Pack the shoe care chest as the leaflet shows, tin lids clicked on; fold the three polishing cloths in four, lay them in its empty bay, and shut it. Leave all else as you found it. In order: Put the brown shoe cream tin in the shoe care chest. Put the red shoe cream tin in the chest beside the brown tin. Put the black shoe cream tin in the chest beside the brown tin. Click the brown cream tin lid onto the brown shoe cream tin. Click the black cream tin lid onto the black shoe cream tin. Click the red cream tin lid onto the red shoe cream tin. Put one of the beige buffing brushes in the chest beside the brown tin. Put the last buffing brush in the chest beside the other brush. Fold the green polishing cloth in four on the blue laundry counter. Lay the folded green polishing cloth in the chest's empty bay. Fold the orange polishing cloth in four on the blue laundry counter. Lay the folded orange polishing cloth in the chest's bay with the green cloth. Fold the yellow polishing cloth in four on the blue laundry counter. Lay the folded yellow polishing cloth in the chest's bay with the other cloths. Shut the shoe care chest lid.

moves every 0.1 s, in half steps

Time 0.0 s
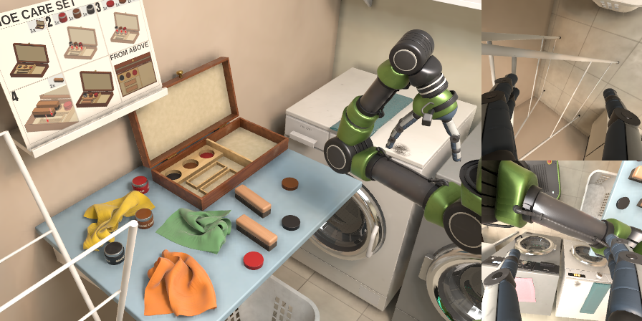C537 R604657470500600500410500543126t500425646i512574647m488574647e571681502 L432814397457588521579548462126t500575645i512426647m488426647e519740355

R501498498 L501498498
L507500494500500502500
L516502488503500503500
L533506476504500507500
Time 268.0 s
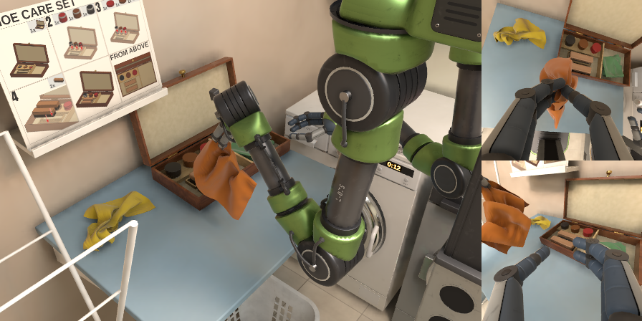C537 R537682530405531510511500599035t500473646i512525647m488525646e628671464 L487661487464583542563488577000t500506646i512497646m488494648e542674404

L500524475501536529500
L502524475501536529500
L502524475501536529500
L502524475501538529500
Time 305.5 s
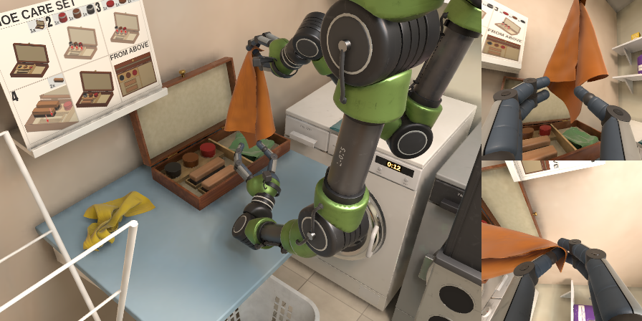C537 R507618525446513583495401513000t500498645i512503648m488505646e598654483 L504684511471447579594500534037t500528645i512474647m488474647e542656406

L476498539505490503500
L477496540502490501500
L478494538500490500500
L483496531500490500500
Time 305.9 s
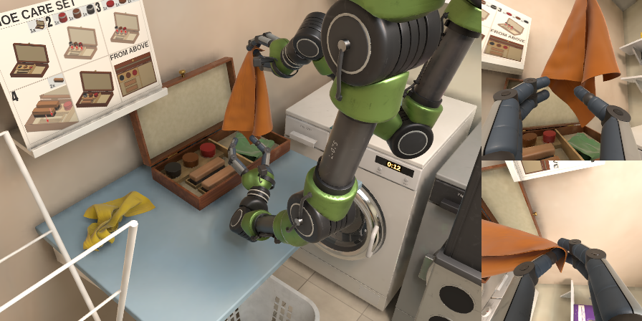C537 R507618525446513583495401513000t500498645i512503648m488505646e598654483 L500683517467445577592500539037t500528645i512474647m488474647e537655414

L489496521
L495498512500496500500
L499498504
hold
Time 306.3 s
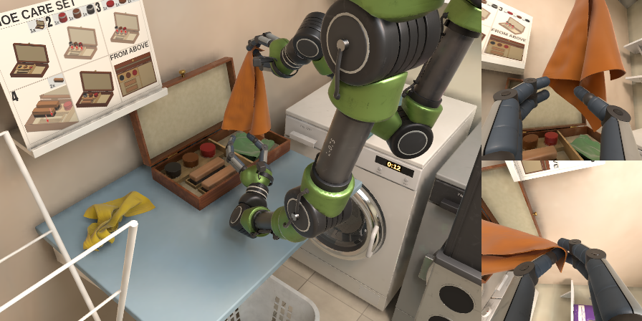C537 R507618525446513583495401513000t500498645i512503648m488505646e598654483 L499683520465445576591500542037t500528645i512474647m488474647e536654417

hold
hold
hold
hold
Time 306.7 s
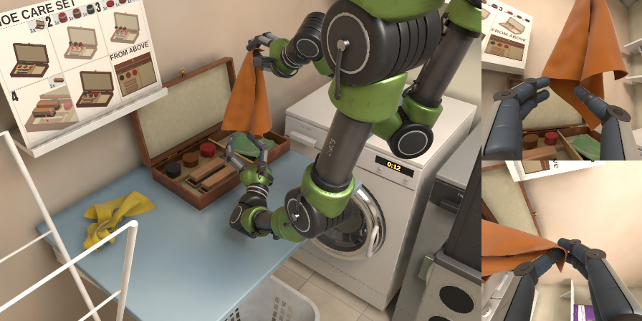C537 R507618525446513583495401513000t500498645i512503648m488505646e598654483 L499683520465445576591500542037t500528645i512474647m488474647e536654417

hold
hold
hold
hold
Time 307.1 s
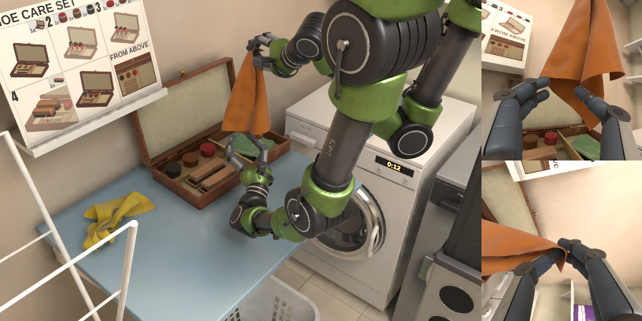C537 R507618525446513583495401513000t500498645i512503648m488505646e598654483 L499683520465445576591500542037t500528645i512474647m488474647e536654417

hold
hold
hold
hold
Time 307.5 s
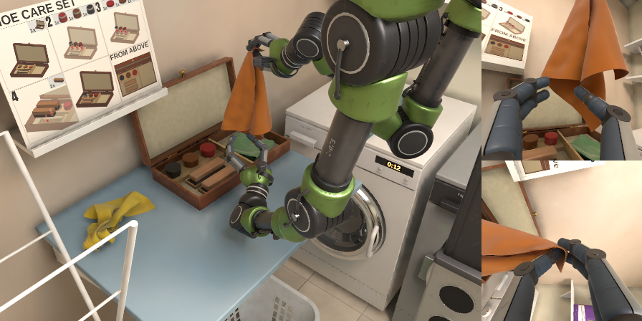C537 R507618525446513583495401513000t500498645i512503648m488505646e598654483 L499683520465445576591500542037t500528645i512474647m488474647e536654417

hold
hold
hold
hold
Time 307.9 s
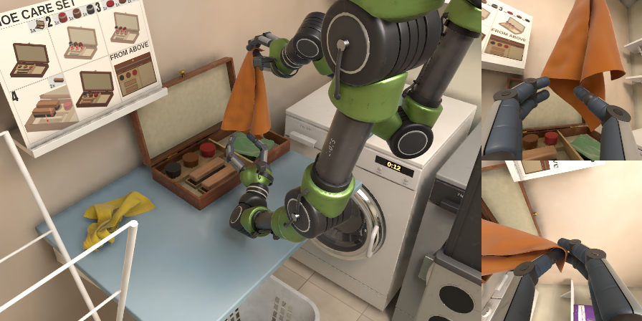C537 R507618525446513583495401513000t500498645i512503648m488505646e598654483 L499683520465445576591500542037t500528645i512474647m488474647e536654417

hold
hold
hold
hold
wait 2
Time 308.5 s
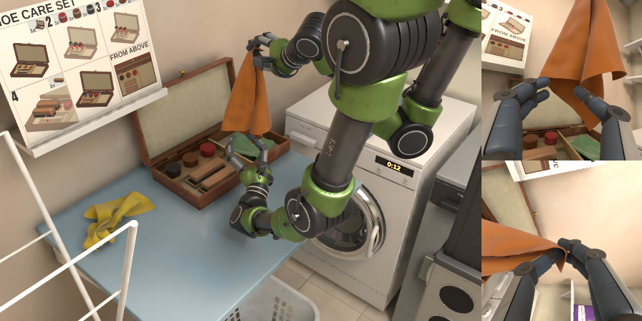C537 R507618525446513583495401513000t500498645i512503648m488505646e598654483 L499683520465445576591500542037t500528645i512474647m488474647e536654417

L501500498
L500502498498500499500
L497508497496500499500
L497512495493500497500
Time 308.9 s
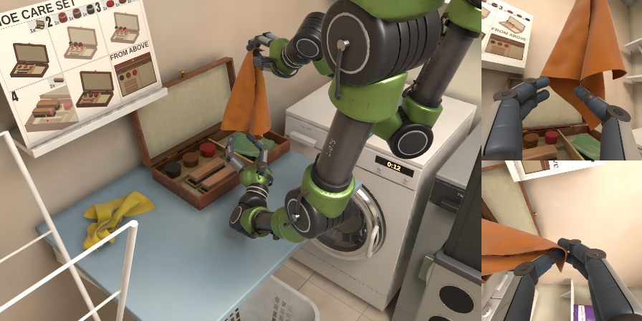C537 R507618525446513583495401513000t500498645i512503648m488505646e598654483 L498684520465446577591500542037t500528645i512474647m488474647e536654416

L494512493493500497500
L494510493493500497500
L490506494
L491502496
